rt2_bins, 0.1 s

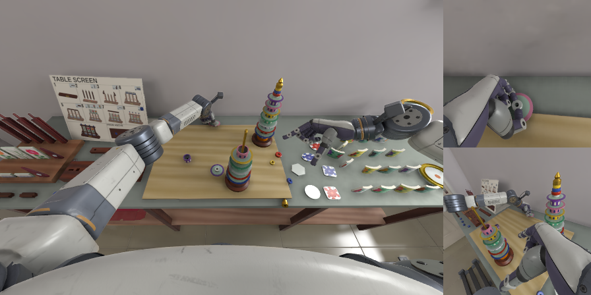R 405 -237 241, -36 66 -66, 88 47 -1, 70, tips 15 -12 123, 16 101 125, 6 43 74, -10 40 66, -21 39 60. L 763 42 10, -2 -42 -91, -88 -42 22, 9, tips 17 -29 106, 18 -62 107, 6 -44 72, -10 -41 64, -21 -39 58. Base. Head 0 52. Camera 125 0 599, 62 0 -79, 0 -100 0

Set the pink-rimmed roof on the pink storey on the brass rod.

0 128 128 128 128 128 128 69 128 128 128 128 128 128 128 128 128 128 128 128 128 128 128 129 128 131 128 128 128 255 128 128 128 128 130 128 128 128 126 128 128 127 128 127 127 128 128 128 128 128
